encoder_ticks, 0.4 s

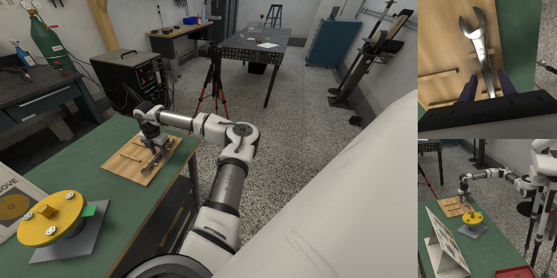R joints 63 93 -92 95 -88 88 89, 759 -146 34, 0 0 -100, -84 -54 0, 45. Torso joints 677. Base. Camera 237 -49 574, 59 -43 -68, -59 -81 0
2763,3102,996,3124,1052,3044,3061,45,677,0,0,2048

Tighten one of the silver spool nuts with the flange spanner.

2763,3102,996,3124,1053,3044,3061,0,677,0,0,2048
